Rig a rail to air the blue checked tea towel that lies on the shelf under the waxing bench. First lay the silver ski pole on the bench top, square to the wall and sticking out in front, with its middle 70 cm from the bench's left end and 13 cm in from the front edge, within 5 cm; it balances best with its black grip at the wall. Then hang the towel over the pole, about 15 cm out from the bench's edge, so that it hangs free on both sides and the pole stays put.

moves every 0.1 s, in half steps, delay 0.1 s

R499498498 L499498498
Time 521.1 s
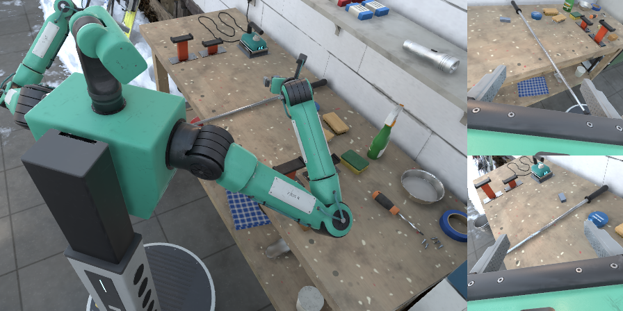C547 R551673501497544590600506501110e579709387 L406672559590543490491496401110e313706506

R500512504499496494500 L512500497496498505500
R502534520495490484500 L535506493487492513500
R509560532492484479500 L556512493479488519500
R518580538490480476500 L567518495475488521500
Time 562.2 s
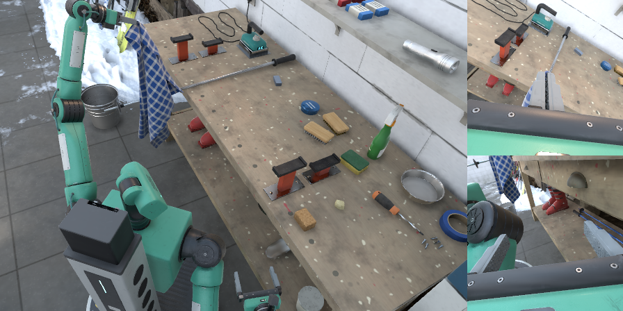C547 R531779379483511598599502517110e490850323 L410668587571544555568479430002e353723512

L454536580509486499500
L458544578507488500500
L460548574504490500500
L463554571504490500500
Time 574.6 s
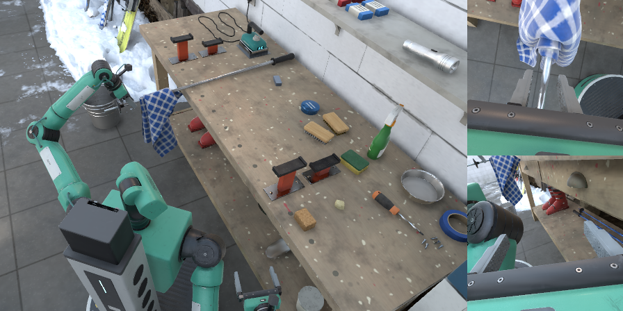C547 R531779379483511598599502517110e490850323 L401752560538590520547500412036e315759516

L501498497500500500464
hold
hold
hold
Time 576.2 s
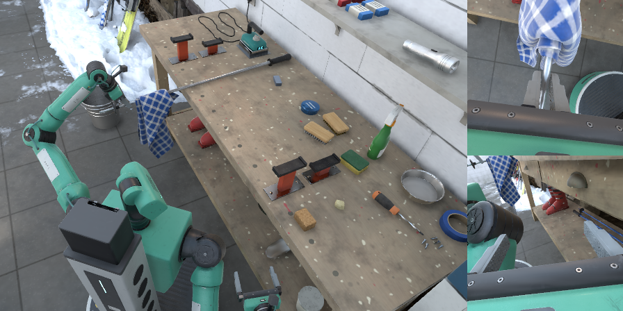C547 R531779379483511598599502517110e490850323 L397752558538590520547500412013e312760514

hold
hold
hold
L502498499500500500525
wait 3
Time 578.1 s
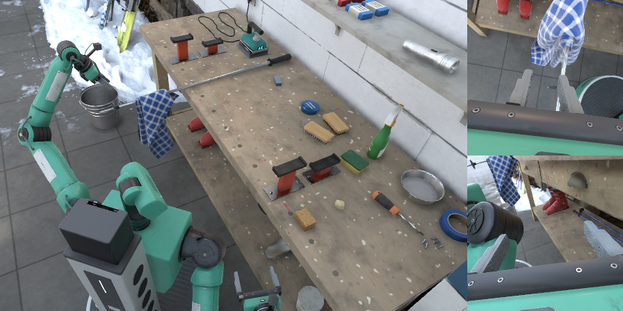C547 R531778379483511598599502517110e490850323 L378728563548584525547500412038e311754509

L497496499502500499500
L502498499
hold
hold
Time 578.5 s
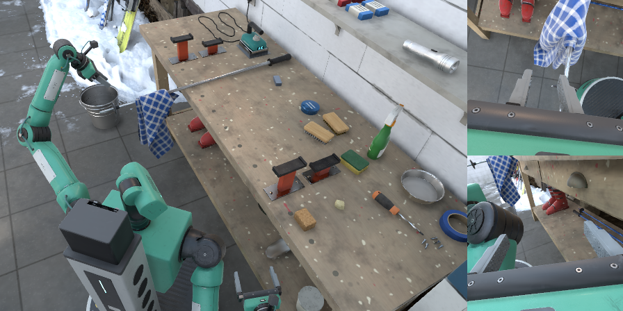C547 R531779379483511598599502517110e490850323 L377727563548584526547500412038e311754509

hold
hold
hold
hold
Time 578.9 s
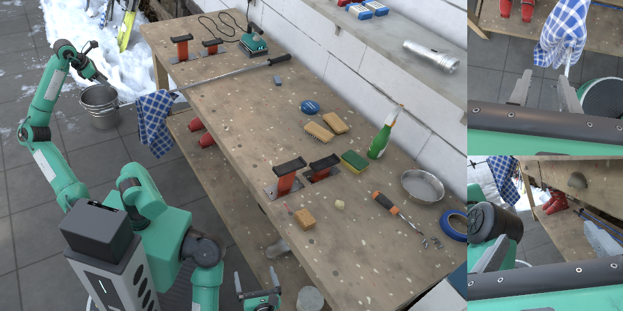C547 R531779379483511598599502517110e490850323 L377727563548584526547500412038e311754509

hold
hold
hold
hold
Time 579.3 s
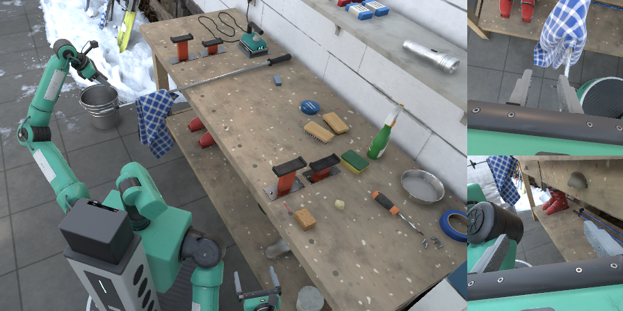C547 R531779379483511598599502517110e490850323 L377727563548584526547500412038e311754509

done
